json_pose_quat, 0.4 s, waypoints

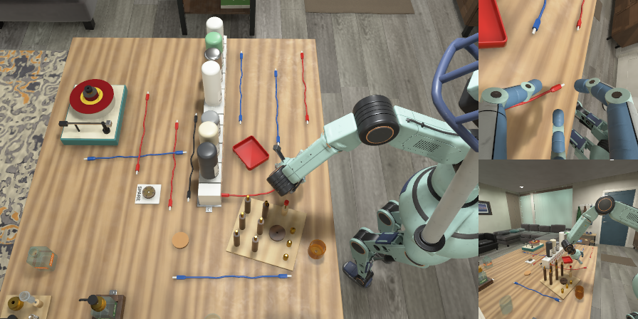R 392 269 105, 27 -64 -71, -77 -59 24, 52, tips 0 -34 146, 29 17 147, -30 17 147. Base. Camera -39 936 1469, 37 -34 -87, -68 -74 0
{"arm": {"position": [0.392, 0.269, 0.105], "rotation": [0.260, 0.850, -0.368, 0.274], "gripper": 0.052, "thumb": [0.000, -0.034, 0.146], "index": [0.029, 0.017, 0.147], "middle": [-0.030, 0.017, 0.147]}, "base": [0.000, 0.000, 0.000]}

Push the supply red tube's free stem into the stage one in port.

{"arm": {"position": [0.381, 0.258, 0.068], "rotation": [0.317, 0.781, -0.513, 0.161], "gripper": 0.053, "thumb": [0.000, -0.035, 0.147], "index": [0.030, 0.017, 0.147]}}
